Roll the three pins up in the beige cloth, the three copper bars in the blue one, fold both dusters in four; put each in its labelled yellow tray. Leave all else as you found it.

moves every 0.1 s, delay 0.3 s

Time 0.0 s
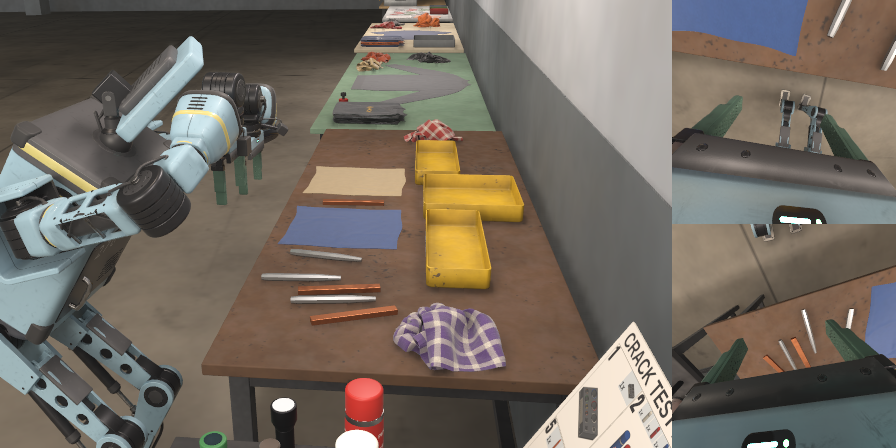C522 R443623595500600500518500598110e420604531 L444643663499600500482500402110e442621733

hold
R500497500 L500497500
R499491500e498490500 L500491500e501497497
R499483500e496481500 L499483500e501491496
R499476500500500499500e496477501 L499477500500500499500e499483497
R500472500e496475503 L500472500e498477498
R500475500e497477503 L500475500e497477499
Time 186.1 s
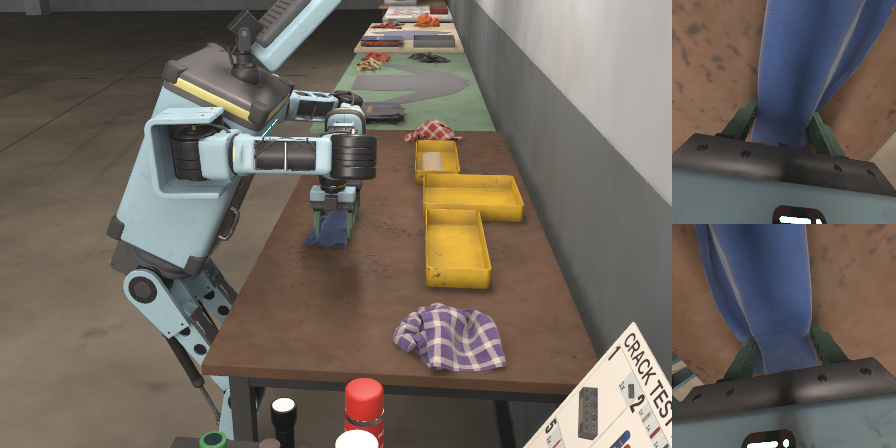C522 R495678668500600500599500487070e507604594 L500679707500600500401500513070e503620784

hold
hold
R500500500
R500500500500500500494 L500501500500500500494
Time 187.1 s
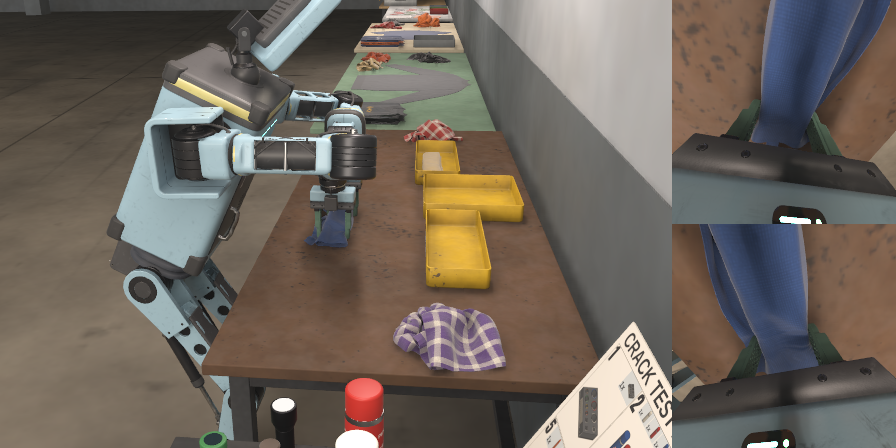C522 R495678668500600500599500487063e507604594 L500679707500600500401500513063e503620784

hold
hold
hold
hold
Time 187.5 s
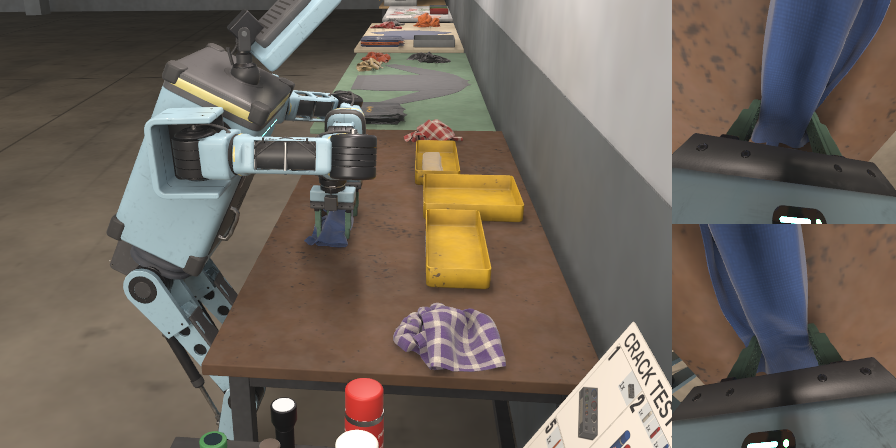C522 R495678668500600500599500487063e507604594 L500679707500600500401500513063e503620784

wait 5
R500499500 L501500500
L501499500
R500498500 L500498500
R500496500 L500497500
R500495500 L500495500
R499494500 L500494500
R499493500 L500493500
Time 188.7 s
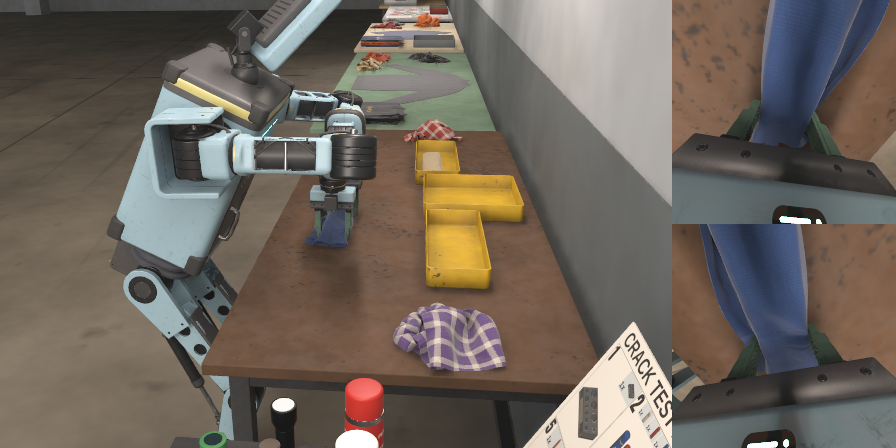C522 R495678668500600500599500486063e507604594 L500679707500600500401500513063e503620784

R500493500 L500492500
R500491500 L500490500
R499490500 L500490500
R499490500 L500490500
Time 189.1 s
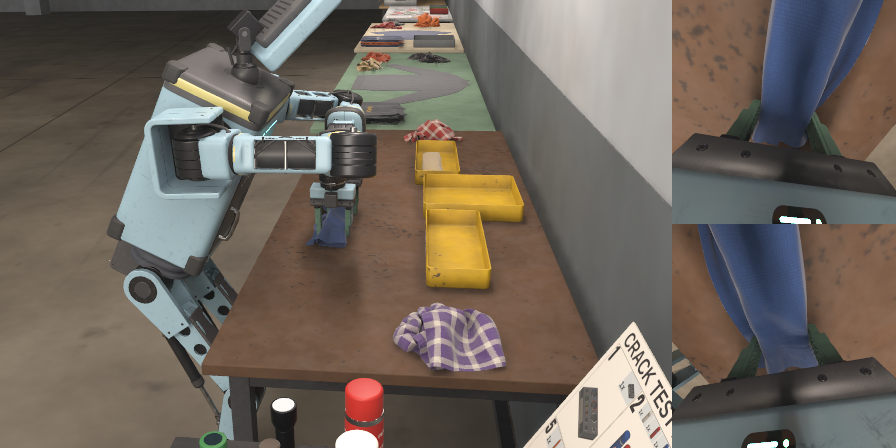C522 R495676668500600500599500486063e507603594 L500677707500600499401500513063e503619785

R499491500e500492500 L500491500
R500491500500499500500e500492500 L500491500e501493499
R500490500e499493500 L500490500e501493499
R500491500 L500490499e501495499
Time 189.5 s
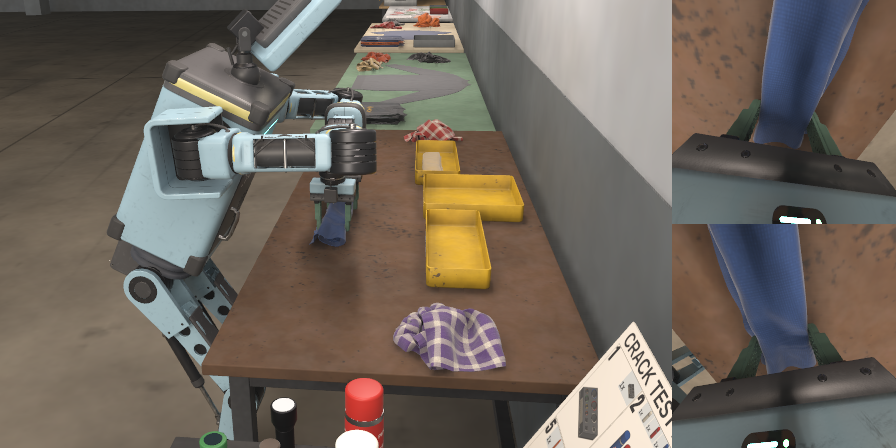C522 R495673668500600500599500486063e507601594 L500674707500600499401500513063e503618785

R499493500 L500493499e501497499
Le501496499
L500497500
hold
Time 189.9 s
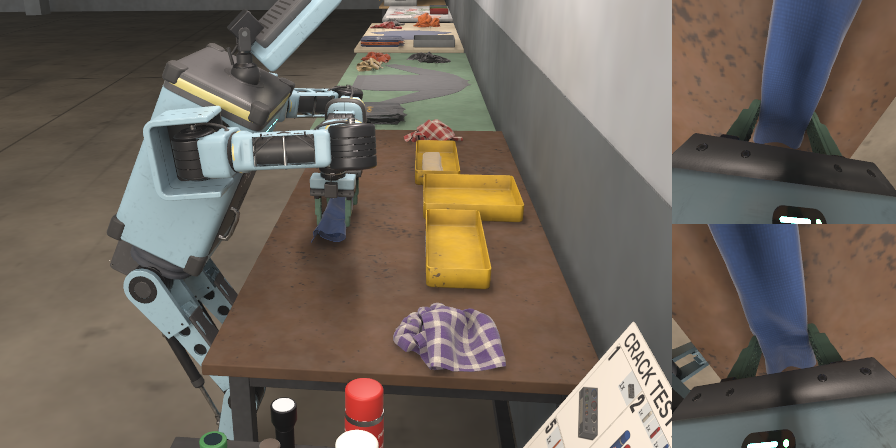C522 R495670668500600500599500487063e506598593 L500670707500600500401500513063e504616784

hold
hold
hold
hold
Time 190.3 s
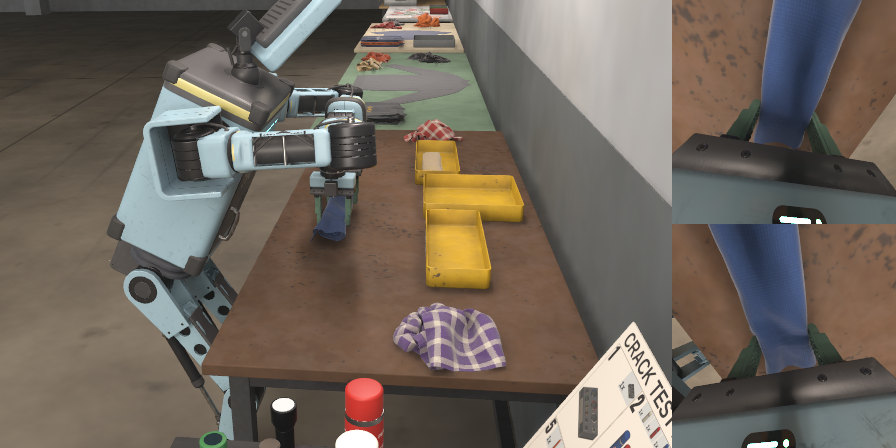C522 R495669668500600500599500487063e506598593 L500670707500600500401500513063e504615784

R502499500 L503499499
R506500499 L506501499
R509502499 L510502498
R512504499 L513503498
R514505498 L515504498
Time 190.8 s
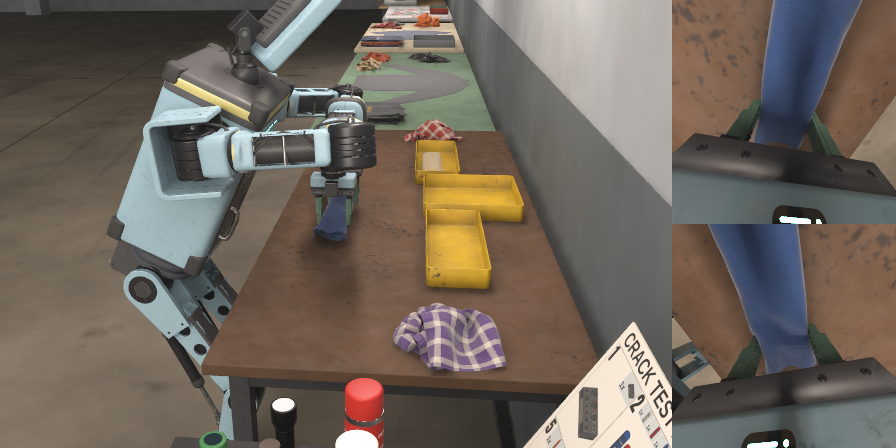C522 R496669668500600500599500487063e506598593 L501670707500600500401500513063e504615784

R515505498 L516505498
R515506498 L516505498
R515506498 L516505498
R515505498 L516504498
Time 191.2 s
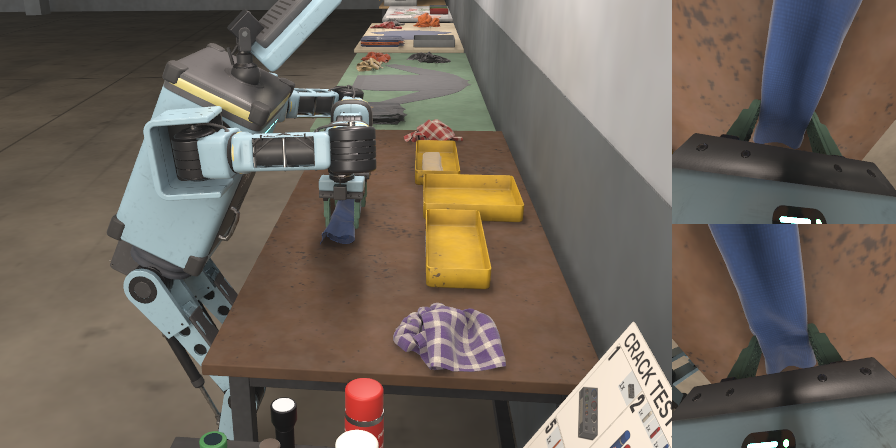C522 R502672667500600500599500487063e506599592 L506673706500600500401500513063e504616784

R515504498 L515504498
R513503498 L514503498
R512503498 L513503498
R511503499 L511502498
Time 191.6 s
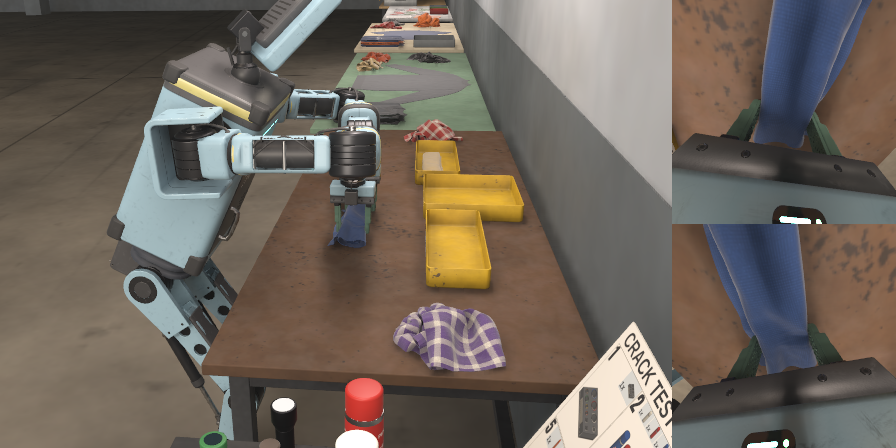C522 R509675666500600500599500487063e506602591 L513676705500600500401500513063e505617783

R509502499 L509502499
R507501499 L508501499
R505500499 L506500499
R503500499 L504499499
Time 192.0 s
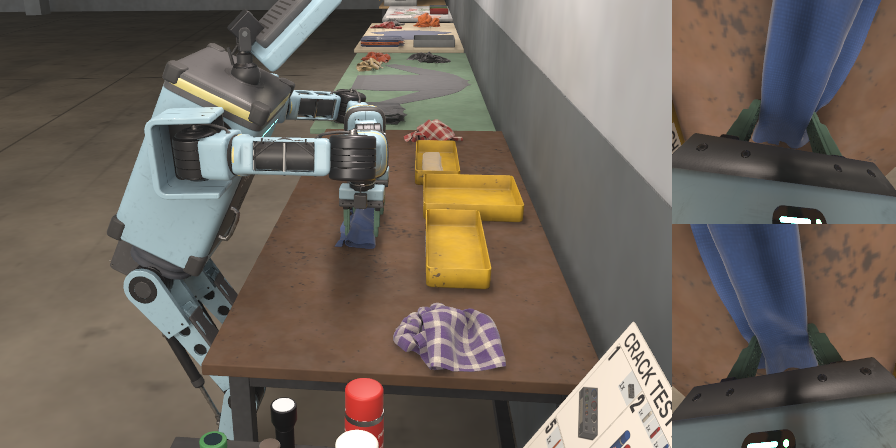C522 R514677665500600500599500487063e506603591 L519678704500600500401500513063e506618781

R502499500 L503499499
R501499500
hold
hold
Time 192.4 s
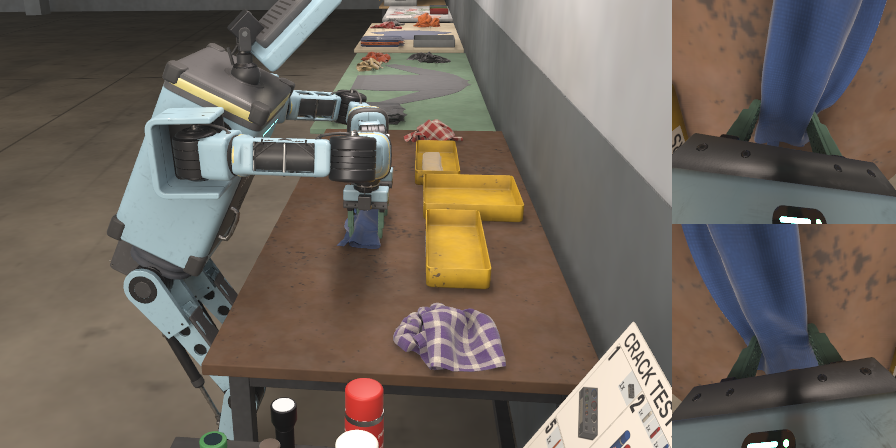C522 R516677665500600500599500487063e506604591 L521678704500600500401500513063e506618781

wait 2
L500499500
R499499500
R499500500 L500500500
R499500500
R499500500 L500500500
hold
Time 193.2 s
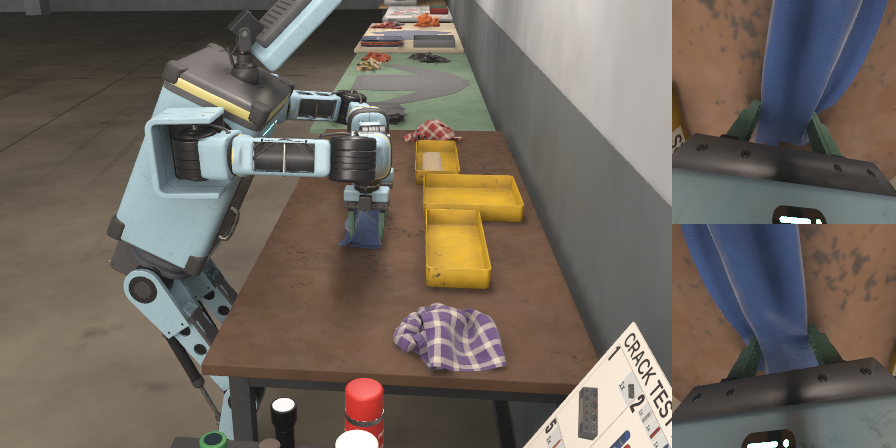C522 R517678665500600500599500487063e506604591 L521679704500600500401500513063e506619781

R499500500 L500500500
hold
R499500500 L500500500
R500498500500500500500 L500498500
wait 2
